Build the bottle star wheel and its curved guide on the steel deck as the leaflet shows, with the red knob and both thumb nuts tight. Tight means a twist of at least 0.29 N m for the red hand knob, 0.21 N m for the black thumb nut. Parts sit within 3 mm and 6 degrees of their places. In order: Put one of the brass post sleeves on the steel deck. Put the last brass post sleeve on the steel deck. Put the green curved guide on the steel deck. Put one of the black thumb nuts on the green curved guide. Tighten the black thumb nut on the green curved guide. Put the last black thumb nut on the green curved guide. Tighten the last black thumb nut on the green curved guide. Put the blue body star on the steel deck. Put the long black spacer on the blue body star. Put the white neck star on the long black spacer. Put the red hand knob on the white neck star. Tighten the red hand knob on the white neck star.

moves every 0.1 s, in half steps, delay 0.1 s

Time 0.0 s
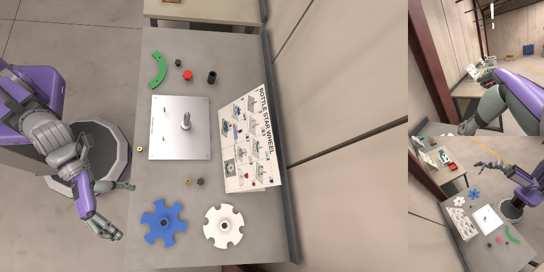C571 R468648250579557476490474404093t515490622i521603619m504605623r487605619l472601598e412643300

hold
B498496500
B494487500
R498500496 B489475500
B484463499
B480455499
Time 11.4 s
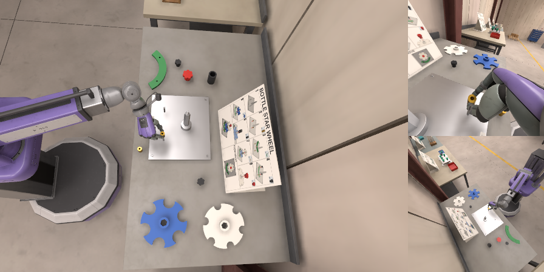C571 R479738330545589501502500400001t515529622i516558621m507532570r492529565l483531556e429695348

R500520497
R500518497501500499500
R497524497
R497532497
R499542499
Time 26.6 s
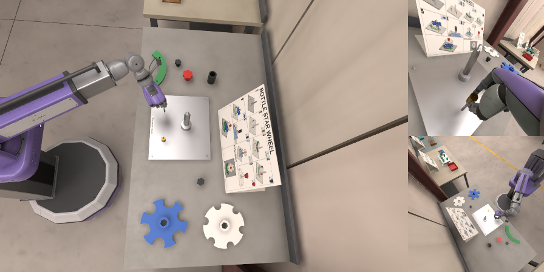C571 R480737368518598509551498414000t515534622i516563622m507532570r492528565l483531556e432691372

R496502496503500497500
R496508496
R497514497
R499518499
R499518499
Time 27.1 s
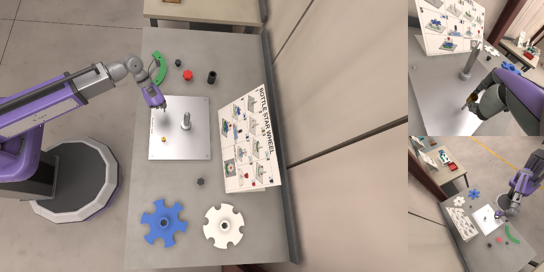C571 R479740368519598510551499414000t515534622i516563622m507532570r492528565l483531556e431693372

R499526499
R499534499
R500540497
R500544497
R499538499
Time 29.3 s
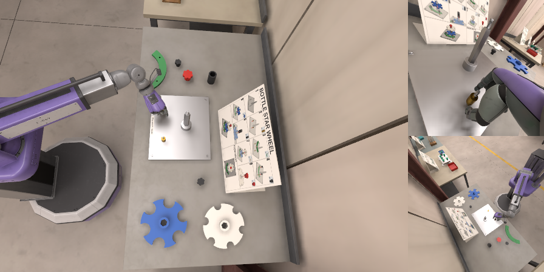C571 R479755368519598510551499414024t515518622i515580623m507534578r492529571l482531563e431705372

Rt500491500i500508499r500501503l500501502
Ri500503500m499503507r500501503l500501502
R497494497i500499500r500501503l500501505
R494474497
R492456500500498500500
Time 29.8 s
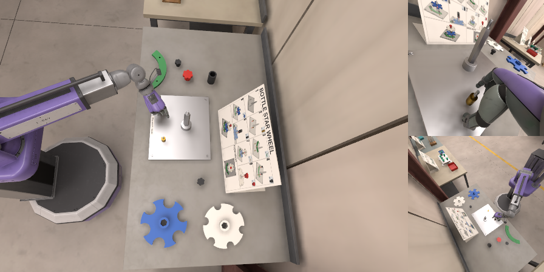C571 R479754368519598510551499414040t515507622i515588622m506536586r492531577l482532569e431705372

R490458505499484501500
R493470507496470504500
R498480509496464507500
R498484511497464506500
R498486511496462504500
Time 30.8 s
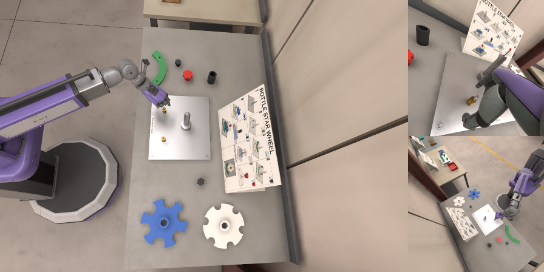C571 R477743374505600508590499455040t515507622i515588622m506536586r492531578l482532570e426694367

R498488514495462503500
R497490516493464502500
R497490516494464500500
R497490516494462500500
R498492514494462500500
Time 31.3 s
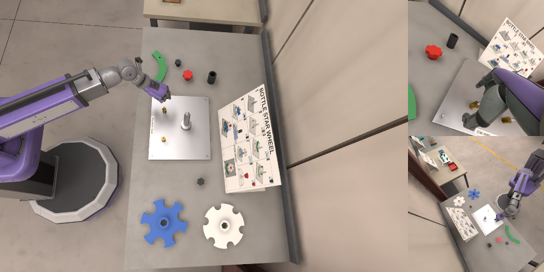C571 R476740379501600502599499489040t515507622i515588622m506536586r492531578l482532570e426692365

R498492514493462499500
R498492517493462499500
R497492516493462499500
R497494516493464499500
R497494516494464497500
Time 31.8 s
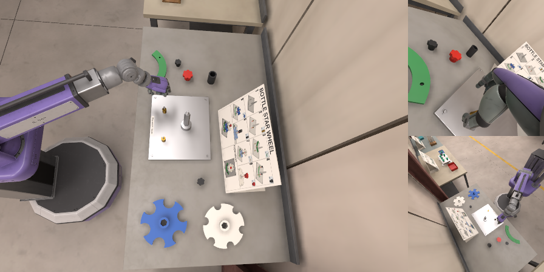C571 R476739384502600495597499525040t515507622i515588622m506536586r492531578l482532570e426690363

R498494517494462497500
R497494516494462497500
R495494517494462497500
R495494517496462496500
R497496516496462496500
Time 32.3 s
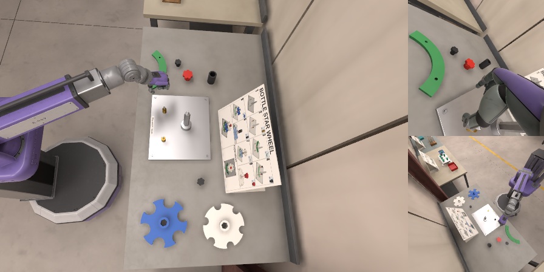C571 R475738389508599490582499557040t515507622i515588622m506536586r492531578l482532570e428689363

R497496516496462496500
R497496516495464493500
R497498516495464493500
R497500516497462495500
R497500516497462495500
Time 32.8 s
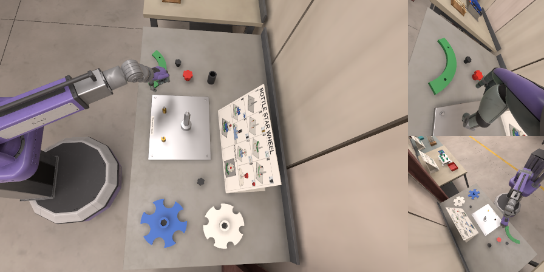C571 R475737394516598489558499582040t515507622i515588622m506536586r492531578l482532570e431689362

R495500514497462495500
R495500514497462495500
R495500514498462493500
R495502514498462493500
R497502516498464493500
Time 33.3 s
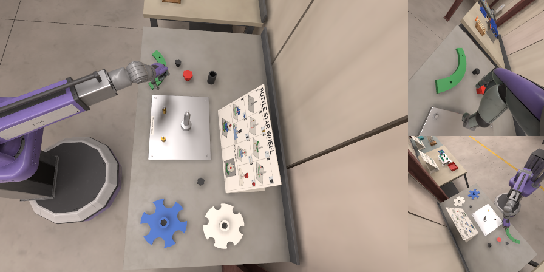C571 R474738398526596494525499597040t515507622i515588622m506536586r492531578l482532570e435690362

R497502516501464493500
R495504514501462493500
R496504513501462493500
R496504513501462493500
R496504513501462493500
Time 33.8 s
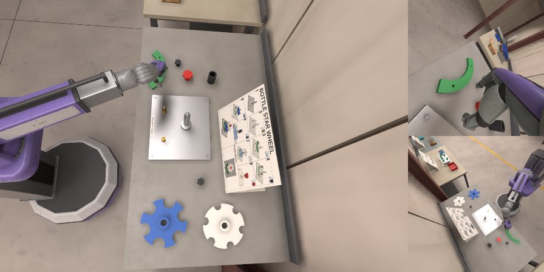C571 R474739403533594504491499600040t515507622i515588622m506536586r492531578l482532570e440692363

R498504514501462493500
R499504513503464494500
R498504511503462494500
R498506511504462493500
R496506513504462493500
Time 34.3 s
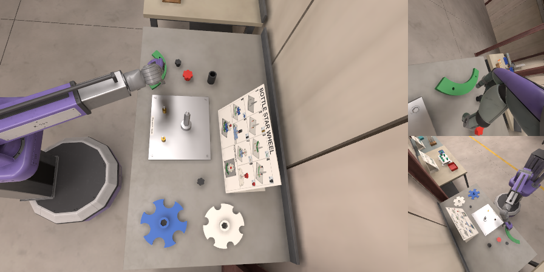C571 R473741408536592517457500590040t515507622i515588622m506536586r492531578l482532570e447694364

R498506514505462494500
R499506513505462494500
R499506513504462496500
R499506513504464496500
R499508513505464494500
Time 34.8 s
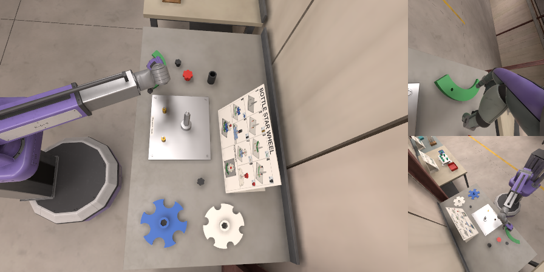C571 R473743412532589533428500569040t515507622i515588622m506536586r492531578l482532570e455696368

R498508511507462495500
R499506510505462497500
R501508511505462497500
R501508511507462498500
R501508511507462498500
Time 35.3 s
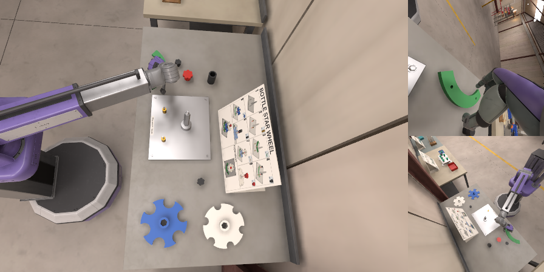C571 R473745417521585548408500540040t515507622i515588622m506536586r492531578l482532570e465700373

R502508513507462498500
R502510513507464498500
R501512511507464498500
R501516511506474500500
R501518511503484500500
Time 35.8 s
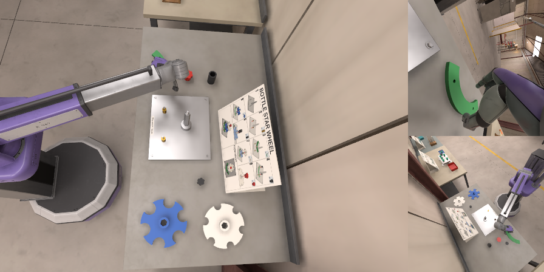C571 R473749421505581558400500507040t515507622i515588622m506536586r492531578l482532570e475704380

R499510507
R499500501500498500500
hold
R499498499
R499500501
R498512511
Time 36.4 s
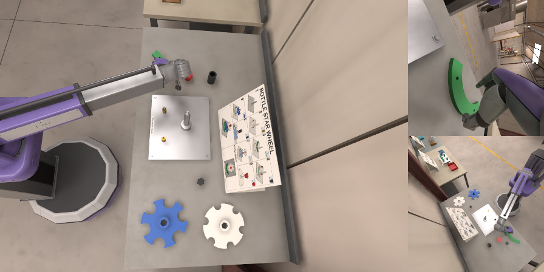C571 R473751422502581559400500503040t515507622i515588622m506536586r492531578l482532570e477706383

R498526520
R499534526
R499534526
R498526520
R498518514
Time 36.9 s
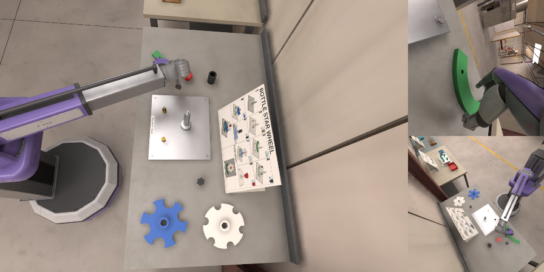C571 R473758428502581559400500503040t515507622i515588622m506536586r492531578l482532570e478713389

R497510506
hold
hold
hold
Rt500503500i500490501
Rt500507500i500487501
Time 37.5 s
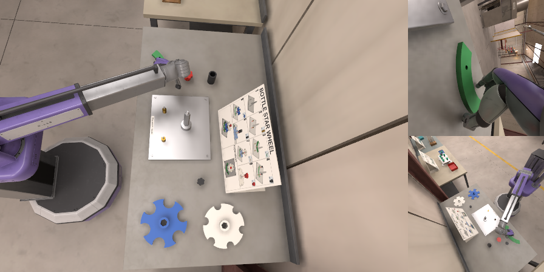C571 R473761430502581559400500503040t515507622i515588622m506536586r492531578l482532570e478715390

Rt500510500i500485500
Rt500509500
hold
Rt500504500i499497500
Rt500493500i499499500
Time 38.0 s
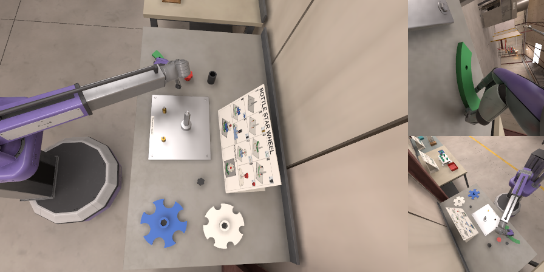C571 R473761430502581559400500503021t515517622i516571623m506536586r492531578l482532570e478715390

Ri500498500
Rt501505499i501495499m500499499r500500499l501500500
Rt501518497i502486498m501498496r500499496l501499497
Rt502525494i503480495l502499496
Rm500498496r500499496
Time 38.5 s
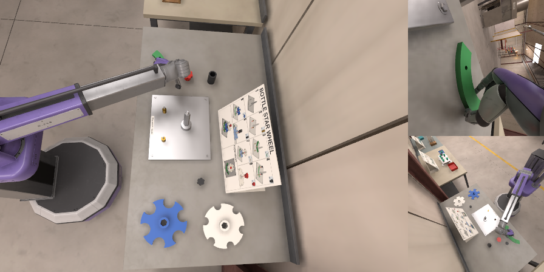C571 R473761430502581559400500503019t515517622i516568623m506536585r492531577l482532569e478715390

Rt502521495i503479495m500498496r500499496l502500496
R499484499m500498496r500499496l501499496
R499460499t501520495m500499496r500499496
R497446497500508500500m500499496r500499496l501499496
R494446492500524500500m500499496r500499496
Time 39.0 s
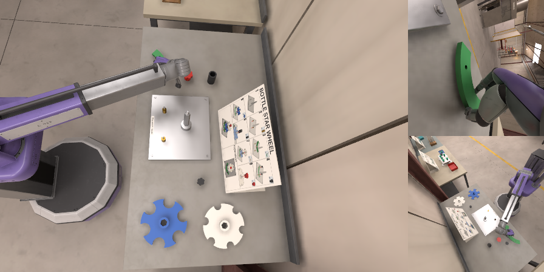C571 R473758430502581559400500503016t515519622i516567623m507533579r492529572l483530563e478712390

R491454486503534500500m500499496r500499496l501500497
R489460479503538500500m500499496r500499496
R487464475500540500500
R486470471500540500500t503521495m500500497r500500497l500501499
R485474468500540500500
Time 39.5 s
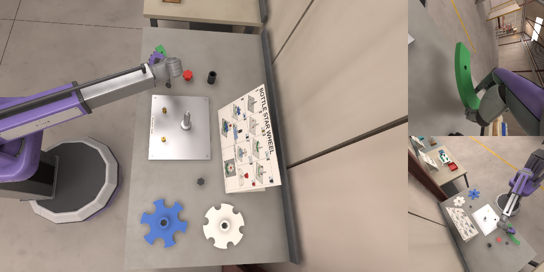C571 R471746426519581556405500532016t515519622i516567623m507532573r492528567l484530559e467702381

R485478465501538499500
R484480464501538499500m500501498r500501498l500500499
R482484463500538500500
R482486463500538500500
R482490463500538500500r499500498
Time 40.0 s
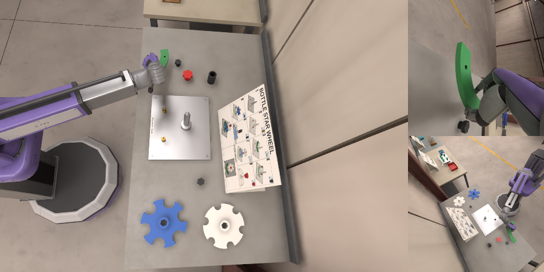C571 R468741417537581545423500563016t516519622i516567623m507533570r492529565l483531557e450698368

R482490463501538499500
R484492461501540499500
R484492461500540500500
R485494463500538500500
R484494464500538500500
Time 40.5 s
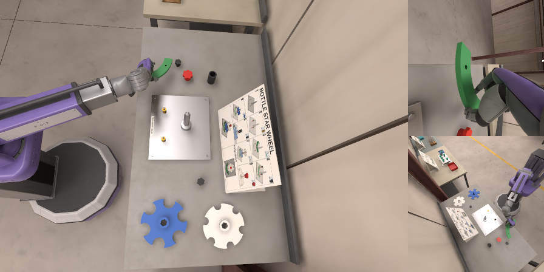C571 R465740407551581529451500587016t516519622i516567623m507533570r492528564l483530556e433697359

R485494463500538500500
R488494462500540500500
R489494464501540499500
R500494467499538499500
R515494474499538499500
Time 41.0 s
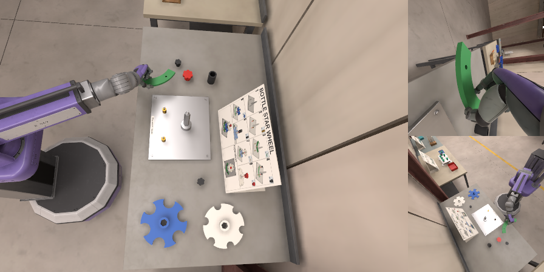C571 R462739397558581509485499599016t516519622i516567623m507533570r492528564l483530556e418696353

R526496480500538500500
R526496480500538500500
R523494477500540500500
R518494473499540499500
R517494472499540499500
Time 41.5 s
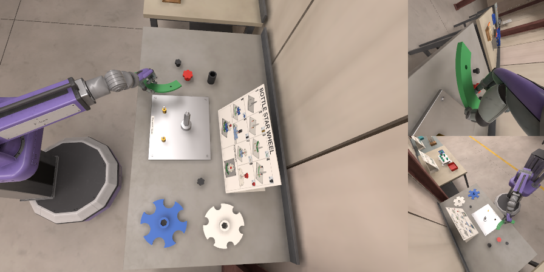C571 R468738390557581488521500598016t516519622i516567623m507533570r492528564l483530556e414696356

R514494469500538500500
R512494465500538500500
R509496463499540499500
R506496460499540499500
R503496457499540499500
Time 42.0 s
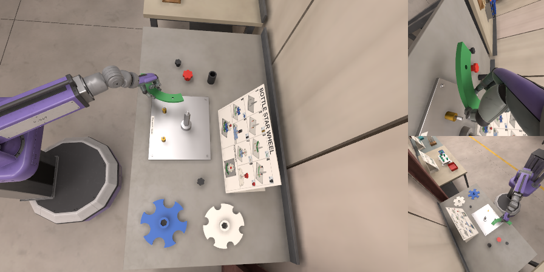C571 R471737381549581469554499584016t516519622i516567623m507533570r492528564l483530556e413695358

R502494456497540500500
R499494453499540501500
R496496451500540500500
R494496447497540500500
R496496448497540500500
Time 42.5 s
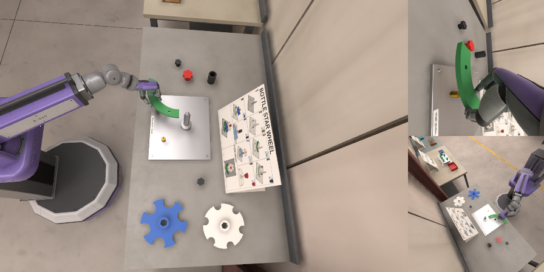C571 R471736369535582454580499560016t516519622i516567623m507533570r492528564l483530556e412694359

R498496448499540501500
R506498452499540501500
R516500458499540501500
R521502465497540500500
R522508466497540500500
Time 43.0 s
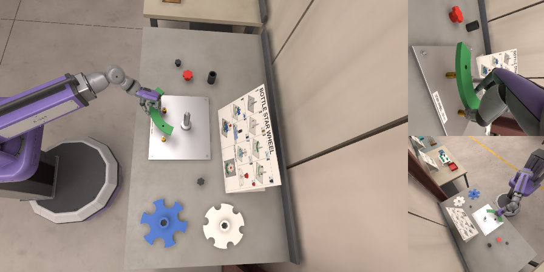C571 R472736356516582445596500527016t516519622i516567623m507533570r492528564l483530556e416694360

R520516472499534501500
R513524482500522500500
R505520491500510500500
hold
R497500497
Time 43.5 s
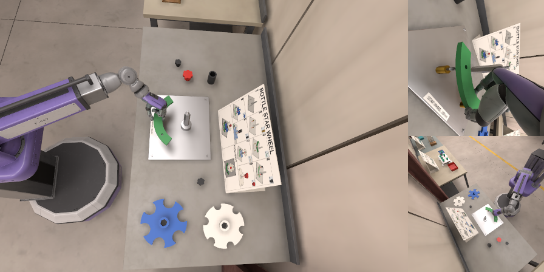C571 R475741350502581442600500503016t516519622i516568623m507533570r492528564l483530556e425698363

hold
hold
R500500497499498499500
R500504497498496496500
R500508497
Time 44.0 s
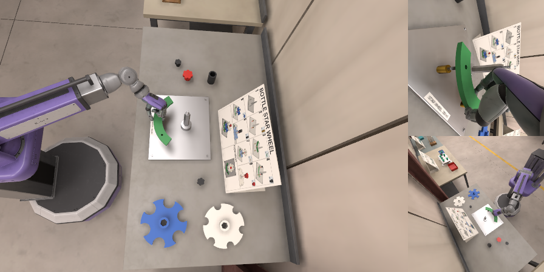C571 R475741350502581442600500503016t516519622i516567623m507533570r492528564l483530556e425698363

R500512497
R500514497
R497516497
R497520497
R499522499
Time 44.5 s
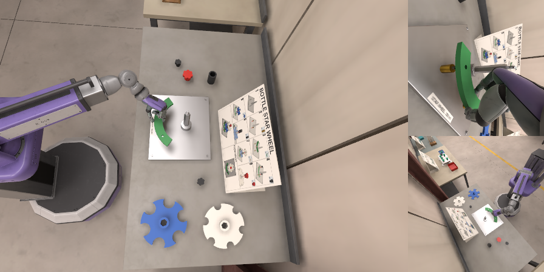C571 R475745350504581441600498504016t516519622i516568623m507533570r492528564l483530556e424702363

R500522497
R500518497
R499512499
hold
hold
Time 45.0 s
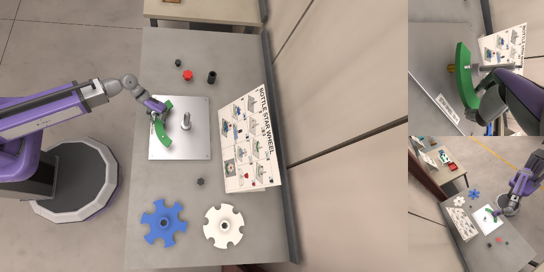C571 R475750350504581441600498504016t516519622i516568623m507533570r492528564l483530556e424706363

hold
Rt501510498i500489498r500500499
Rt500499500i500499500r500500499
Ri500501500r499500500
Rr499500500
Rt501500500i501500500r499500500
Rt500499500i500501500r500500499
Rt500495500i500505500m500500501r501500500l500500501
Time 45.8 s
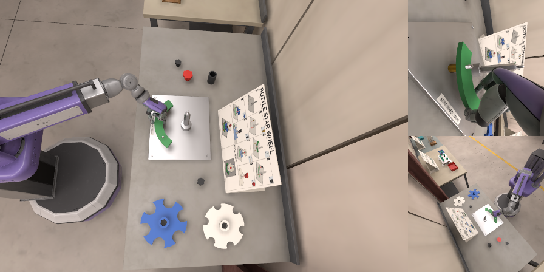C571 R475750350504581441600498504019t516517622i516570623m507533570r491528564l483530556e424706363

Rt500492500i500513500m500502505r500501505l500500505
R500498497t499491500i499514500m500501510r500501506l500499507
Rt499492500i499512499m500502512l500501507
Rt499496500m500502511r500502506l500501505
Rt500499500r500502505
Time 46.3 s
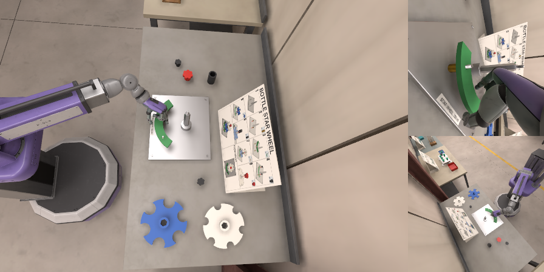C571 R475750350504581441600498504036t515508622i516584623m507534579r492529570l482530562e424706363

R500488503t500501500m499502504r499502504l501500505
R501470511r500501504l500501506
R510456501500494500500r500500502l500501502
R525448474503482500500m500500501r500500502l500501502
R538450445504472501500l500501502
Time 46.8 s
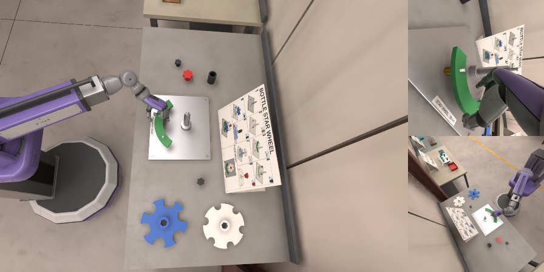C571 R476745351505581441600498506040t515507622i515587623m506536586r492531577l482531569e424702363

R540460431507466501500
R542468423507464501500
R543472418506464500500
R545478417504464501500
R543484418506464503500
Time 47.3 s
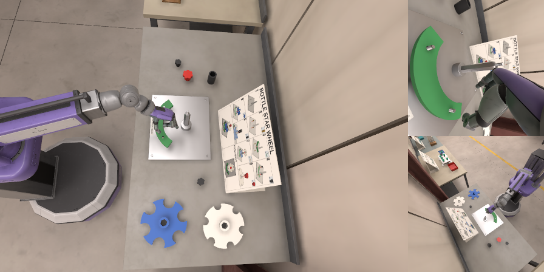C571 R488735334520584449594499535040t515507622i515587623m506536587r491532579l482532570e429693339

R545490417506464503500
R545494417506466503500
R545500417504466504500
R545504417504464504500
R545510417504464504500
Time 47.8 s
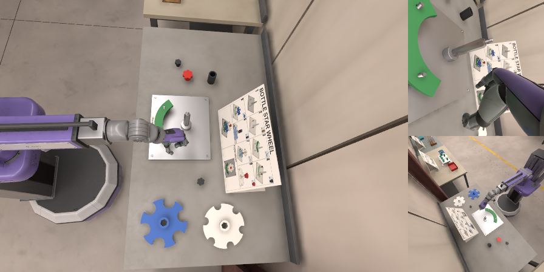C571 R501733313531587462578500563040t515507622i515587623m506536587r491532579l482532570e441690312

R545514420504464504500
R544520424504466504500
R542522425502466504500
R540524434502470504500
R534526450502474504500
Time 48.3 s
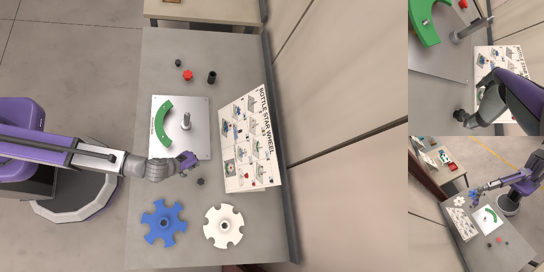C571 R513738293538589476553500585040t515507622i515587623m506536587r491532579l482532570e458692284

R526530464502482504500
R517528481501490501500
R509518492500496500500
R503508497
hold
